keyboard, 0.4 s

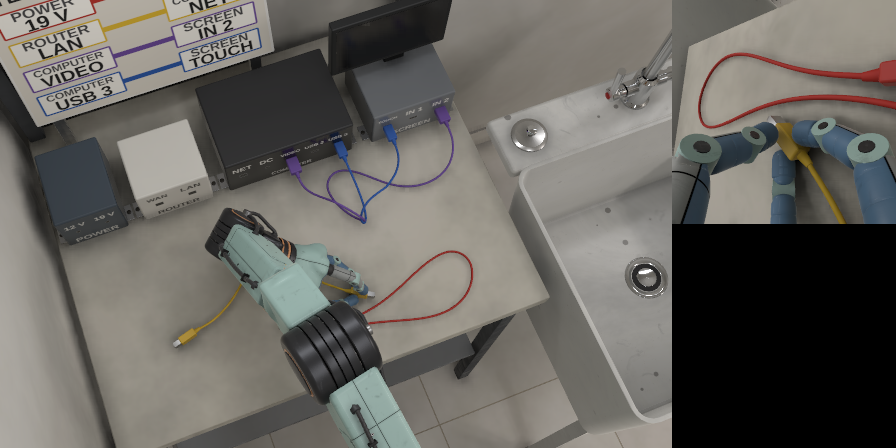R 53 1434 437, 78 61 -15, -60 79 12, 14, tips 0 -14 147, 14 8 147, -13 7 147. Base. Camera 1454, 1 93 36, 100 -1 0

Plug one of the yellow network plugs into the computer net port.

> a1 f1 x5 thumb 0 6 0 index 3 2 0 middle -3 2 0
